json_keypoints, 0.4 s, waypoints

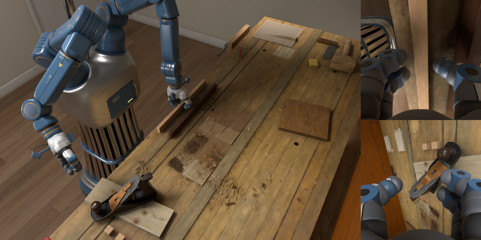R 419 -459 220, 73 -19 -66, -64 16 -75, 48, tips 0 -36 116, 15 34 117, -15 34 117. L 429 134 33, 12 11 -99, 99 0 12, 32, tips 0 28 116, 15 -26 117, -15 -26 117. Camera 1050 -720 1013, -41 56 -72, 83 56 -4
{"right": {"points": [331.3, -435.8, 298.4, 440.5, -464.2, 245.3, 397.4, -453.3, 194.1], "thumb": [0.0, -36.0, 115.7], "index": [15.2, 34.5, 117.0], "middle": [-15.3, 34.4, 117.3]}, "left": {"points": [414.7, 121.2, 151.1, 454.6, 134.3, 35.7, 403.2, 134.3, 29.6], "thumb": [0.0, 27.9, 115.8], "index": [15.1, -26.4, 117.4], "middle": [-14.9, -26.5, 117.3]}}

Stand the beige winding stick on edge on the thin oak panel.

{"right": {"points": [331.4, -435.8, 298.4, 440.6, -464.3, 245.4, 397.4, -453.3, 194.0], "thumb": [0.0, -36.2, 114.9], "index": [15.1, 34.7, 117.0], "middle": [-15.2, 34.2, 117.3]}, "left": {"points": [414.8, 121.1, 151.2, 448.0, 134.3, 35.1, 409.9, 134.3, 30.5], "thumb": [0.0, 20.3, 115.9], "index": [15.1, -19.1, 117.6], "middle": [-14.9, -19.2, 117.5]}}
